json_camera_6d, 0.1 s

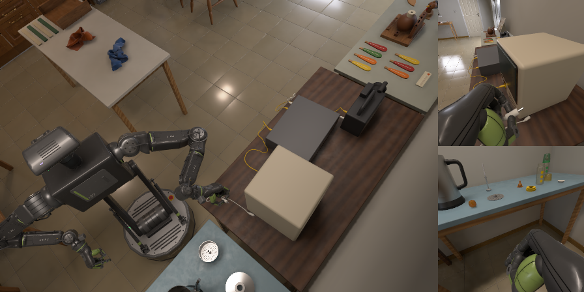R -567 584 1452, 75 26 60, 9 87 -48, 0, tips 21 44 80, 17 48 124, 6 44 75, -10 41 66, -22 39 60. L 29 258 1320, 53 69 50, -65 70 -28, 0, tips 19 -37 105, 18 -57 108, 7 -45 62, -10 -43 56, -22 -42 51. Base. Camera 1501, -14 -48 -87
{"right": {"position": [-0.567, 0.584, 1.452], "rotation": [0.651, -0.417, -0.634, 0.087, 0.871, -0.483], "gripper": 0.000, "thumb": [0.021, 0.044, 0.080], "index": [0.017, 0.048, 0.124], "middle": [0.006, 0.044, 0.075], "ring": [-0.010, 0.041, 0.066], "little": [-0.022, 0.039, 0.060]}, "left": {"position": [0.029, 0.258, 1.320], "rotation": [0.544, 0.176, -0.820, -0.653, 0.703, -0.282], "gripper": 0.000, "thumb": [0.019, -0.037, 0.105], "index": [0.018, -0.057, 0.108], "middle": [0.007, -0.045, 0.062], "ring": [-0.010, -0.043, 0.056], "little": [-0.022, -0.042, 0.051]}, "base": [0.000, 0.000, 0.000]}

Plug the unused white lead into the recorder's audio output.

{"right": {"position": [-0.567, 0.584, 1.452], "rotation": [0.651, -0.418, -0.634, 0.087, 0.871, -0.484], "gripper": 0.000, "thumb": [0.021, 0.044, 0.080], "index": [0.017, 0.048, 0.124], "middle": [0.006, 0.044, 0.075], "ring": [-0.010, 0.041, 0.066], "little": [-0.022, 0.038, 0.061]}, "left": {"position": [0.018, 0.213, 1.280], "rotation": [0.476, 0.176, -0.862, -0.703, 0.665, -0.252], "gripper": 0.000, "thumb": [0.021, -0.062, 0.086], "index": [0.026, -0.030, 0.086], "middle": [0.007, -0.045, 0.062], "ring": [-0.010, -0.043, 0.056], "little": [-0.021, -0.041, 0.051]}, "base": [0.000, 0.000, 0.000]}
